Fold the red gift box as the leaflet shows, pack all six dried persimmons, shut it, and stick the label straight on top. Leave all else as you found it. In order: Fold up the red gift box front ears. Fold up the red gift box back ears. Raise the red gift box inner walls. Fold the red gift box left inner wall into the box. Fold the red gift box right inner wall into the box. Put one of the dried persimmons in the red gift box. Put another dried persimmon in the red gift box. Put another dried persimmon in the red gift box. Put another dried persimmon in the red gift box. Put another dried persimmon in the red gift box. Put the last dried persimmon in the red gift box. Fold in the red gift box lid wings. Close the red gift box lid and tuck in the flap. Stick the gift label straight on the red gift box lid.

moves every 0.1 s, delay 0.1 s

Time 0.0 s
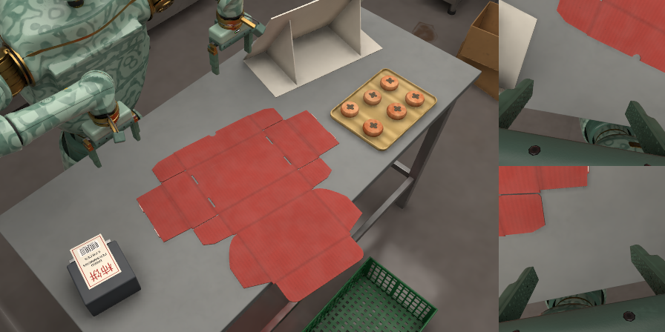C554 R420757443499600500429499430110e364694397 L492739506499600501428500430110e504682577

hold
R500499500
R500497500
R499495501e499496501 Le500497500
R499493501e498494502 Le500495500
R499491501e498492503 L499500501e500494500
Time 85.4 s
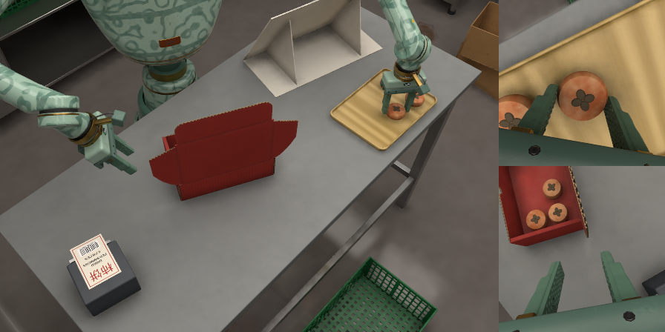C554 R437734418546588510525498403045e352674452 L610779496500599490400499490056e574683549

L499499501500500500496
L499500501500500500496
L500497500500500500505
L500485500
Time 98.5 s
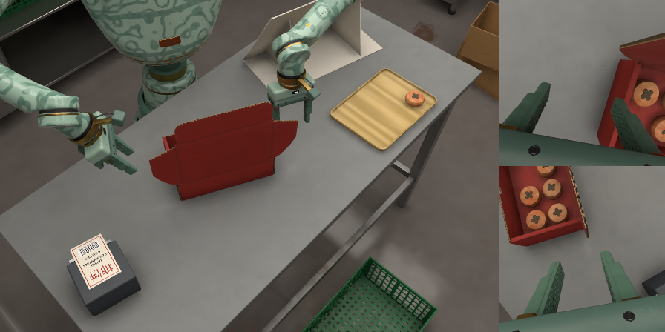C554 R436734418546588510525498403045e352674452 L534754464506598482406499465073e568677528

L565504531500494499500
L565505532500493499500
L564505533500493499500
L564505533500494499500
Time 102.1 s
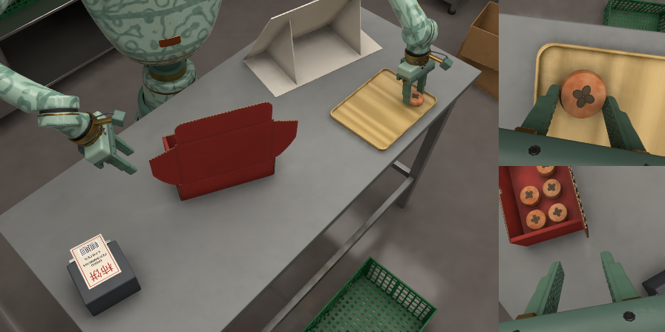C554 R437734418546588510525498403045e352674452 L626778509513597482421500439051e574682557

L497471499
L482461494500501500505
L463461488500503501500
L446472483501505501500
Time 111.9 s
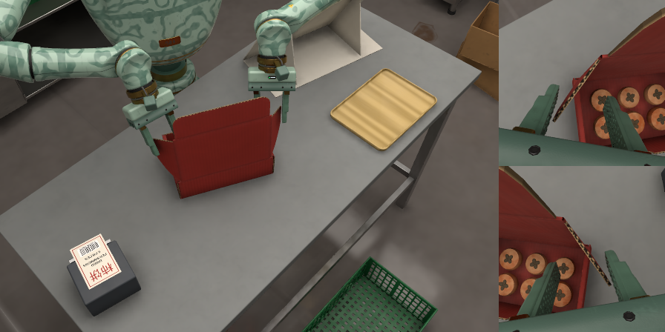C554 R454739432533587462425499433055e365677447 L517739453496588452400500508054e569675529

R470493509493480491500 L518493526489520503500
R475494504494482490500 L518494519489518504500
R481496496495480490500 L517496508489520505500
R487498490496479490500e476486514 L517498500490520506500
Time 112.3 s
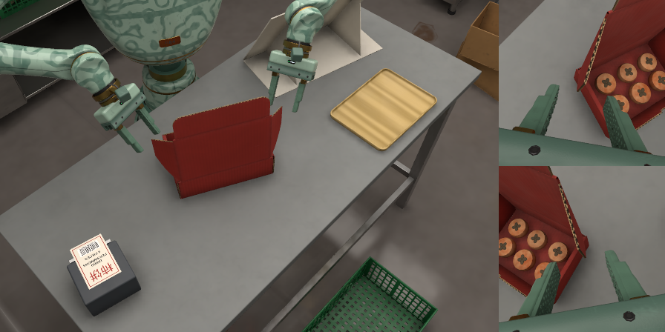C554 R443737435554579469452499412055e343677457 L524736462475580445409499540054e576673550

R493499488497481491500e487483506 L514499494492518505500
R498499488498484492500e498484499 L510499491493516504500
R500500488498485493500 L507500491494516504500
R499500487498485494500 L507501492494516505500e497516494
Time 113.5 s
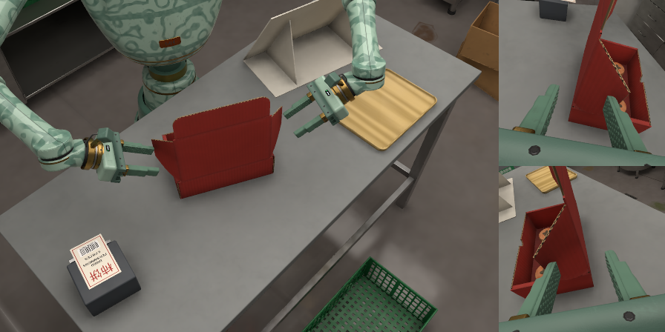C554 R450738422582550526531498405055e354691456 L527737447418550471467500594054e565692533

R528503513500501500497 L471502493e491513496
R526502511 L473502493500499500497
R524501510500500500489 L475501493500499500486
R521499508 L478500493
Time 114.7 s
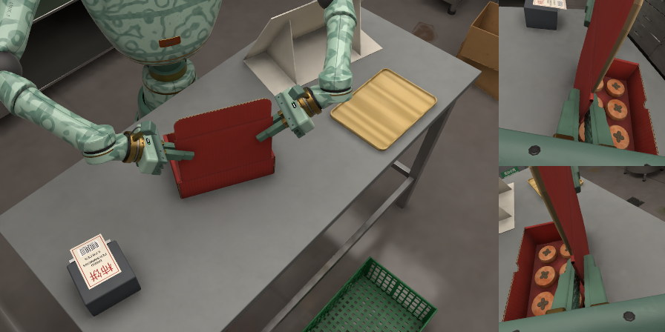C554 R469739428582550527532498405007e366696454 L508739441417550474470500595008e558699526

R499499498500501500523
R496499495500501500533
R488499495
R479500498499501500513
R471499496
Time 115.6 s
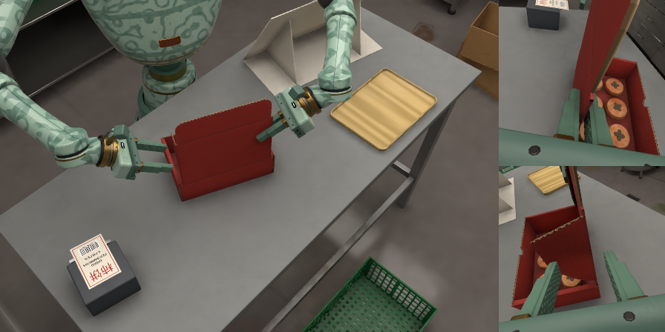C554 R455737422581553525531497405052e357692455 L508739440418550472468500595007e559699526

R489460467486506523500
R506454476484507524500
R523453486483507523500
R538461498485506519500
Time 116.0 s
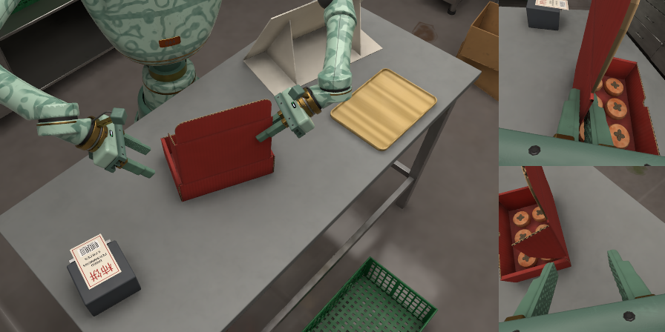C554 R450722409562578506525488404060e358673449 L508739440418550472468500595007e559699526

R548472507488505514500e550463488
R553485516492503509500
R554493520495501506500
R549499520497501503500
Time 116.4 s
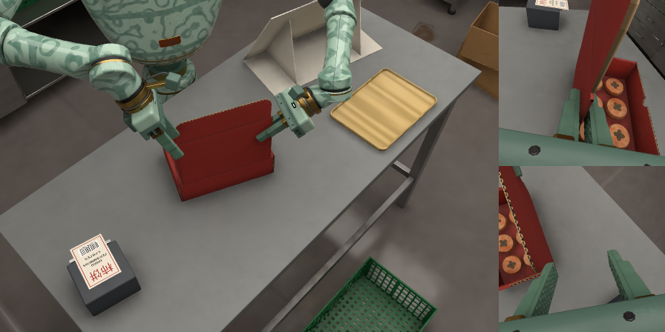C554 R469710411544589488522476405060e377658444 L508739440418550472468500595007e559699526

R540499520497501503500
R523500525497500505500
R509502532497500507500
R498507535498500510500
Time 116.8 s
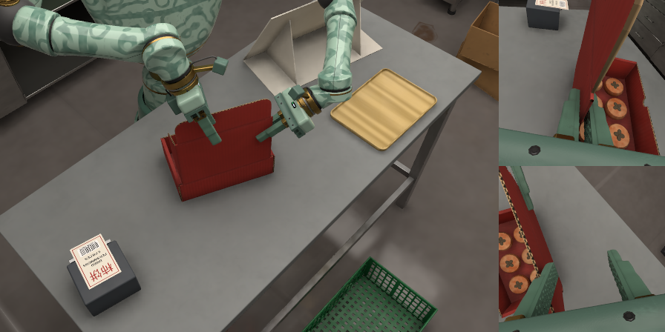C554 R485709419537591484523474406060e394655444 L508739440418550473468500595007e559699526

R494512533500499513500
R495520527503499516500
R497526519505499517503 L500499497
R498528512506499515500 L500499497501497501500
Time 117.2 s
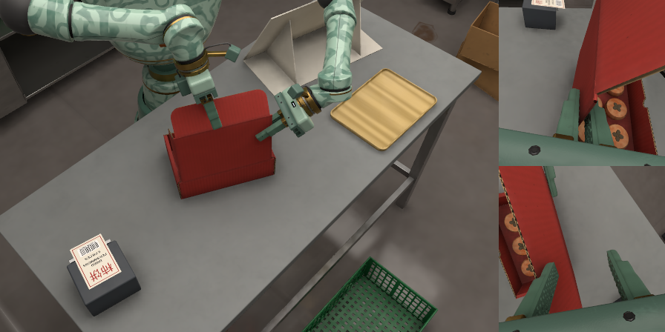C554 R483713431521596482528477407060e401650446 L507739441418550474470501595008e558699526

R499525509506500512500
R499513506505500507500
R499501506504500503492 L500499498501497501522
R499496505 L502499497
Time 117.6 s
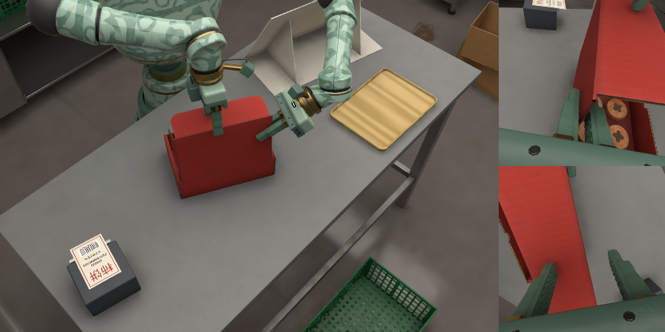C554 R483721435503599489532489406061e411653448 L508739441417550473470501595008e558699526

R499496504 L505499498501498500527
R498498505 L512499504
R498499507 L518500510500499500511
R496501510499500499500e495494499 L526499514
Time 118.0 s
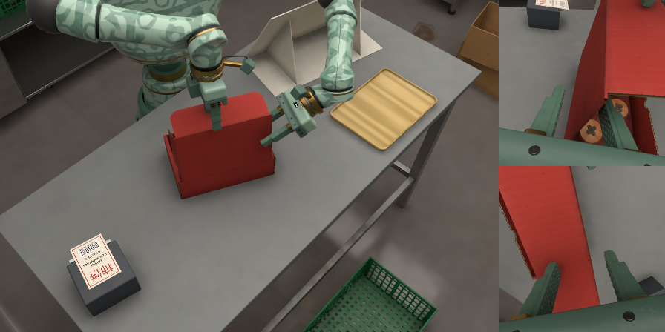C554 R482720437502600491532491406053e411652448 L510739441418550473468500595041e559699527

R495502513497500498497 L533498514500500499500
R494505517494500497500 L542499509502500494500
R492508522492500497500 L544503502505500487460
R491511526489500497500 L533516491508501481460
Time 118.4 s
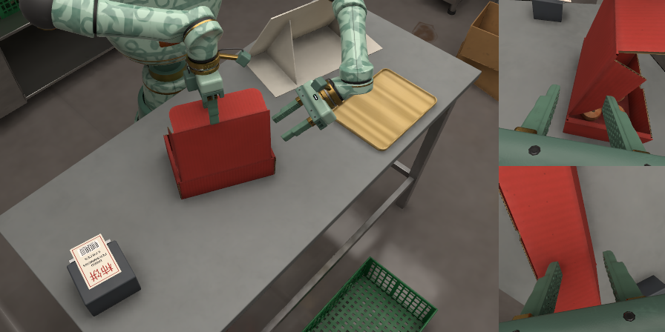C554 R481720442505599486531485406050e408649448 L523738446420553472468500595052e563696532

R490513527487500496500 L517530481510501477466
R490517527487500495500 L499540473511502476500e475493454
R491519526487500495500 L485543469511502476500e464495450
R492521525486500496500 L470539471509501479500
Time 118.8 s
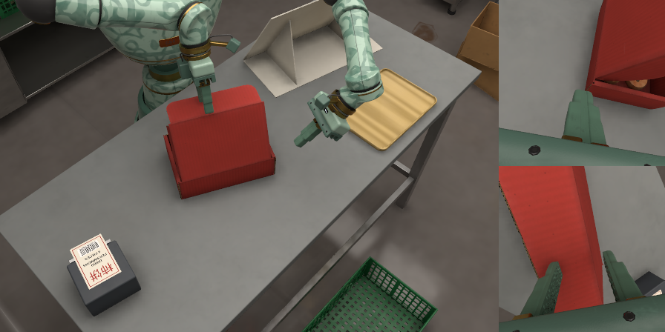C554 R477726453511594469530467410050e408646449 L532749439438576482469497595000e558692519

R492522523485500496500 L458531476507501483500
R493522519486500496500 L450523481505501486500
R494521516488500496503 L445517484503500489500
R496519512490500497500 L443515485503500491500
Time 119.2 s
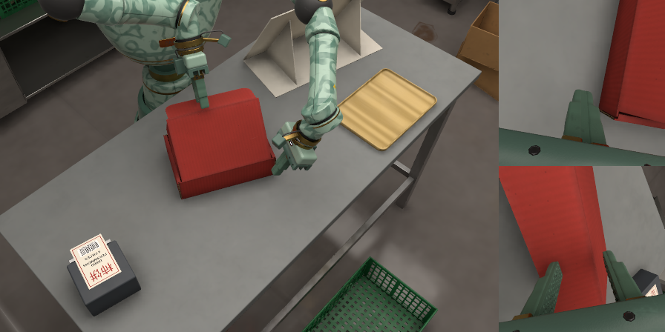C554 R474735462517585450527448419050e418647452 L517763429458590493470494595000e541693502

R497517508491500497500e518518507 L444514487503500491500
R498510504e507516502 L446512492503500492500
L452510499502500493500
L466506509
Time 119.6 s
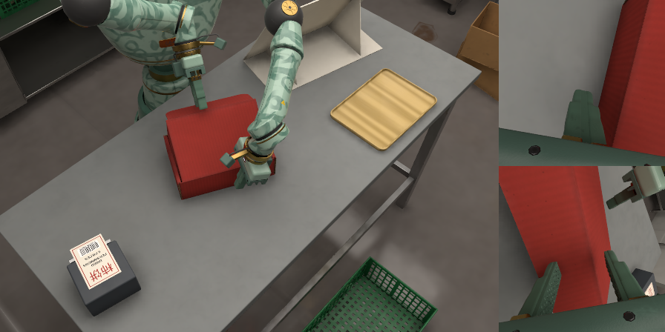C554 R473741466520578441525437426053e425654455 L494769424469595497470493595000e522694493

L480503517e516502505
L492500514500500500500
hold
R500500499499500500500
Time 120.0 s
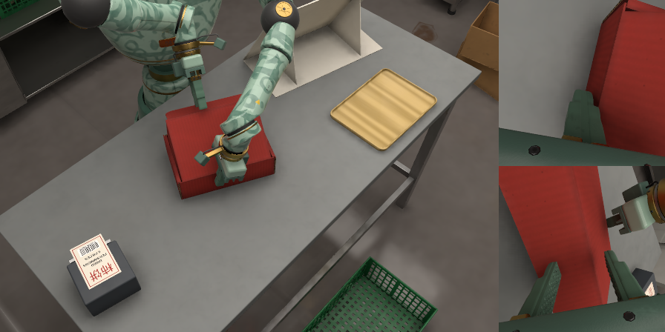C554 R473741466520578441525438426053e425654455 L484771429473596498469494595000e523694494

hold
hold
hold
Re489519492
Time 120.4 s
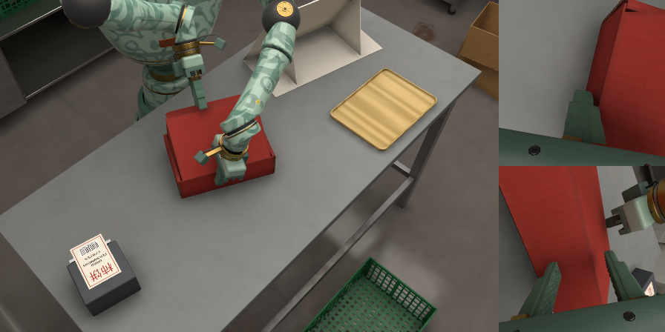C554 R472741466520578440525437426053e425654455 L484771429473596498469493595000e523694494

Re478539486
Re473551487
Re473553492
Re474554498
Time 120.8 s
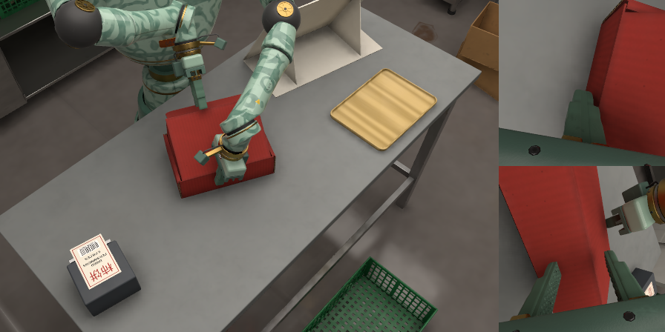C554 R473741466520578441525438426053e418667451 L484771429473596498469493595000e523694494

R500500499e475555503
Re476555509
Re478555515
R500500498e480553520
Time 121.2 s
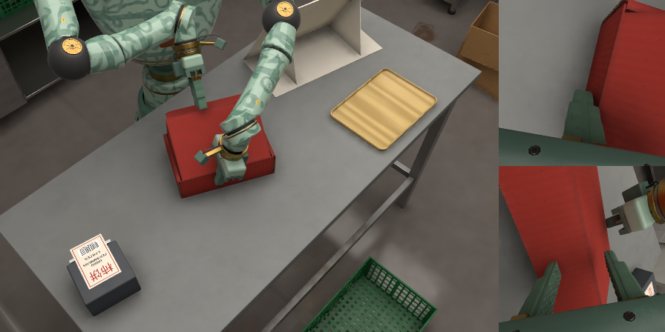C554 R473741466520578441526438426053e408688452 L484771429473596498469493595000e523694494

R500500498499501499500e483552525
Re485549530 L500500501
R499501499e488545534
Re491540536
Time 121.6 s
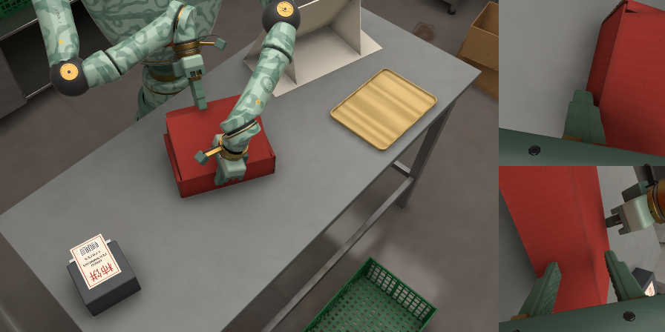C554 R473741466520578441525438426053e401709462 L484771429473596498470493595000e523694494

Re493535537
Re496530537
R499500499e498526536
Re500523536
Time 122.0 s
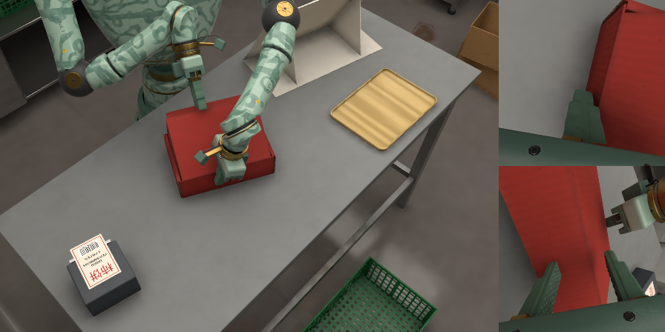C554 R473741466520578441525438426053e398724477 L483771429473596498469493595000e523694494

Re501519535
R499500499499500500500e502516534
Re503513534
Re504511535
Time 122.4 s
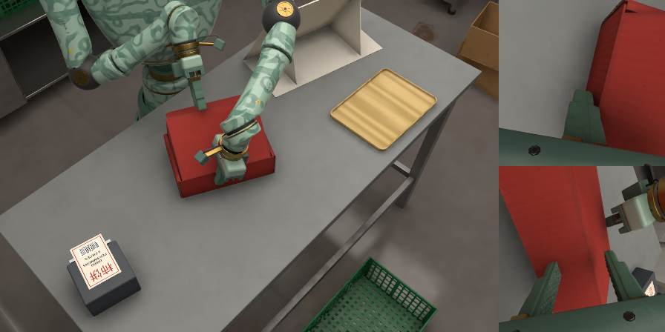C554 R473741466520578441525438426053e399733492 L483771429473596498469493595000e523694494

R500504499497501500500e500507524
R500512498494501499500e489503503
R501518496492500497503e482500488
R501519492493500497500e483498483
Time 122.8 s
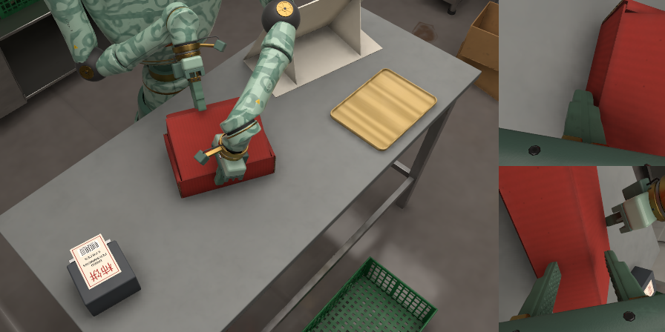C554 R473743466520576438524435428053e398736501 L484771429473596498469493595000e523694494

R502517491495500499497
R502515491497500500500
R501514492498500500494
R500513495
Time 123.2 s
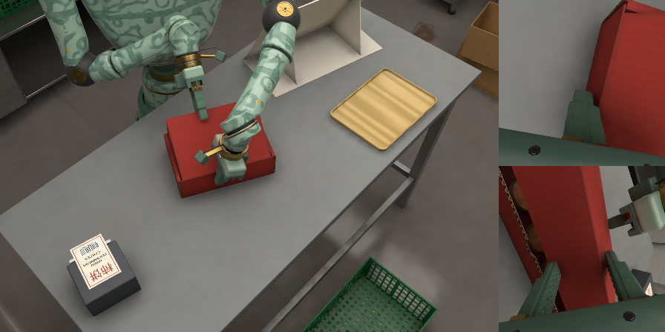C554 R474750464522571433523430433054e394735496 L484771429473596498469493595000e523694494

R500512498500500500496
R499513499500500500493
R499513500
R499512500
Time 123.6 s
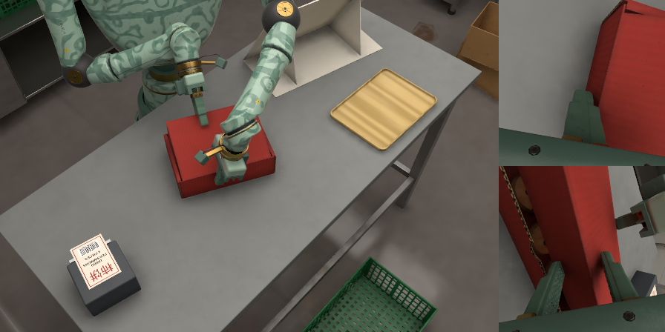C554 R473755464522571433523429433044e392735495 L484771429473596498469493595000e523694494

R498508502
R497501506502500501500
R496498510506500502500
R496502511512500504500
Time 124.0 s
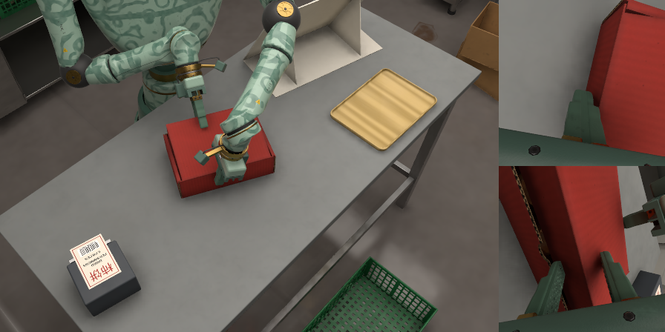C554 R473758465522571433523430432044e391735496 L483771429473596498470493595000e523694494

R497510510513500504515e505502508
R497516509511500504500
R497517507507500502512
R498517505
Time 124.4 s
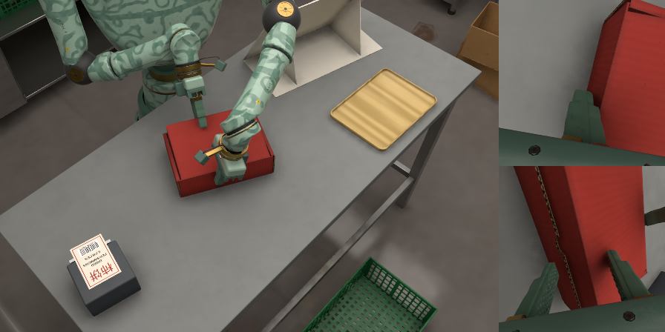C554 R471761469518582446526443422059e392736499 L484771429473596498469493595000e523694494

R499515502
R500513501
R500510500
R500508500
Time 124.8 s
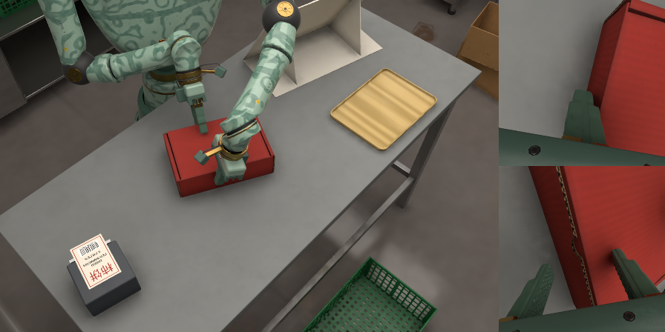C554 R471768470518583448526445421070e391737499 L483771429473596498469493595000e523694494

R500507500 L502495497500498499500
R500507500 L506487491501495497500
R500507500 L513477489503490496500
R500507500502500501500 L521469494504485495500
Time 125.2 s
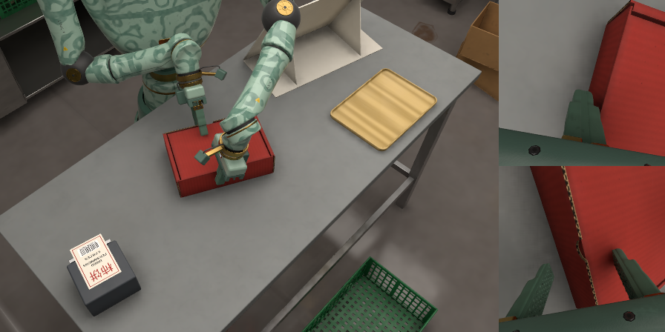C554 R471769470518583447526444422071e390736498 L485768428475597498466493594000e523692493

R498502499502500501479 L526465502505481494500
R496493498501500501500 L528465508506480495500
R493486498501500501500 L525468510506482496500
R491473494499500500500e498500500 L520474510505486497500
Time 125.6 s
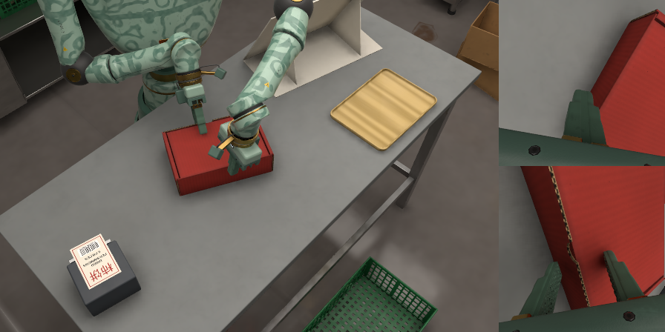C554 R471768470518582446526443422051e390737499 L494755427482598499443491582000e531684493

R492468494497500499500e499499500 L513482507504491498500
R493472495497500499500e500500501 L507492504502496499500
R495481496
R498491498
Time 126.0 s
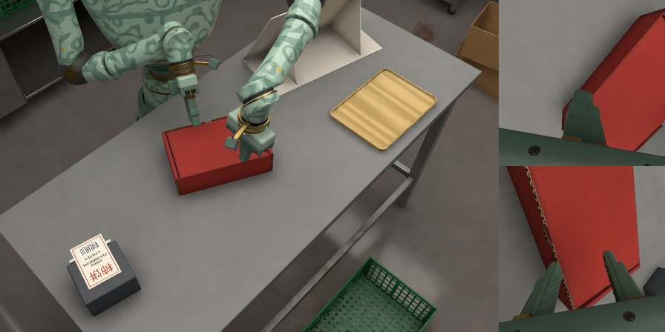C554 R467757467519580443526440424050e389737499 L500747430486599501432489573000e537678494

hold
hold
hold
R500500500499500500500
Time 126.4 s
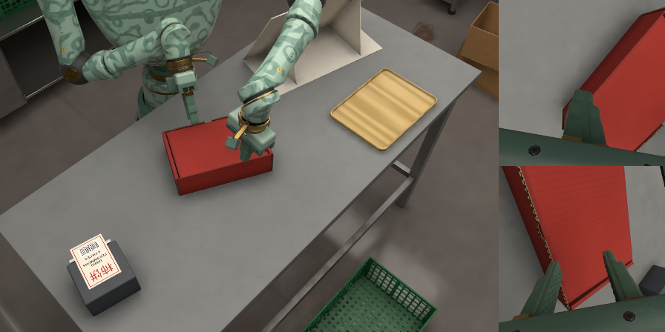C554 R467754467519580443526440424050e389737499 L500747430486599501432489573000e537678494

hold
B493496500
B482490500
B471484500
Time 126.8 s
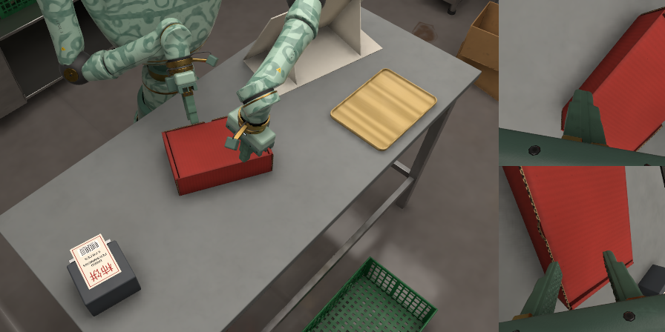C554 R466755468519580443526440424050e389737500 L500748431485599502432489573000e536678495

B465481499
B466481499
R500500500 B474486500
B487493500
